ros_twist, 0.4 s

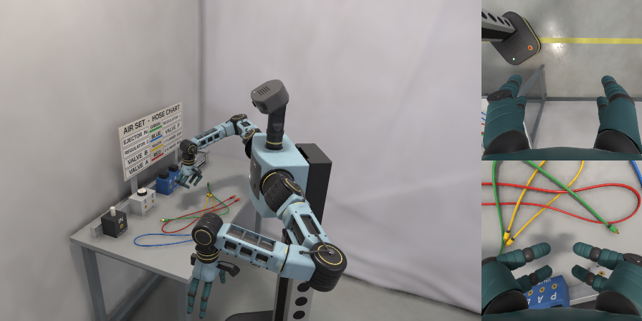R 370 -381 139, 0 0 -100, 78 63 0, 26, tips 19 -21 109, 19 21 109, -19 21 109, -19 -21 109. L 317 410 240, 0 0 -100, 50 87 0, 112, tips 19 66 131, 19 -66 131, -19 -66 131, -19 66 131. Base. Camera 352 1093 971, -15 -90 -42, -99 14 4

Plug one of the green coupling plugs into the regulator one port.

right_twist: {linear: {x: -0.018, y: -0.043, z: -0.003}, angular: {x: 0.00, y: -0.01, z: -0.15}}
right_gripper: {position: 0.026}
right_thumb: {thumb_x: 0.000, thumb_y: 0.000, thumb_z: 0.000}
right_index: {index_x: 0.000, index_y: 0.000, index_z: 0.000}
right_middle: {middle_x: 0.000, middle_y: 0.000, middle_z: 0.000}
right_ring: {ring_x: 0.000, ring_y: 0.000, ring_z: 0.000}
left_twist: {linear: {x: 0.001, y: 0.000, z: -0.001}, angular: {x: 0.00, y: 0.00, z: 0.00}}
left_gripper: {position: 0.112}
left_thumb: {thumb_x: 0.000, thumb_y: 0.000, thumb_z: 0.000}
left_index: {index_x: 0.000, index_y: 0.000, index_z: 0.000}
left_middle: {middle_x: 0.000, middle_y: 0.000, middle_z: 0.000}
left_ring: {ring_x: 0.000, ring_y: 0.000, ring_z: 0.000}
cmd_vel: {linear: {x: 0.000, y: 0.000}, angular: {z: 0.000}}
